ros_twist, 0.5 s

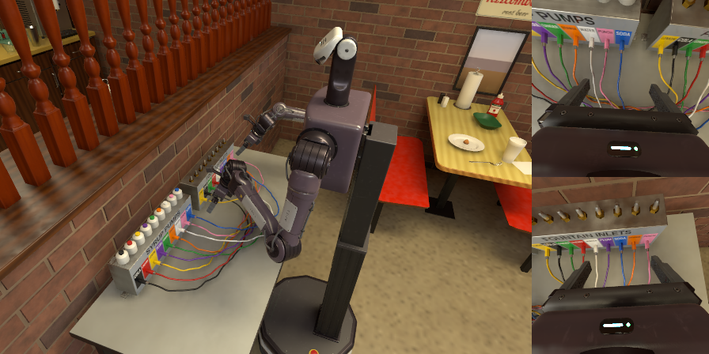R 509 -320 991, 59 2 -81, 3 -100 0, 110. L 461 77 963, 43 1 -90, 3 -100 0, 110. Base. Camera -48 1010 1878, 24 -76 -60, -94 -34 5

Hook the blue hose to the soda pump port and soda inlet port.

right_twist: {linear: {x: -0.006, y: 0.002, z: 0.002}, angular: {x: 0.00, y: 0.00, z: 0.00}}
right_gripper: {position: 0.110}
left_twist: {linear: {x: -0.003, y: -0.001, z: 0.002}, angular: {x: 0.00, y: 0.00, z: 0.00}}
left_gripper: {position: 0.110}
cmd_vel: {linear: {x: 0.000, y: 0.000}, angular: {z: 0.000}}
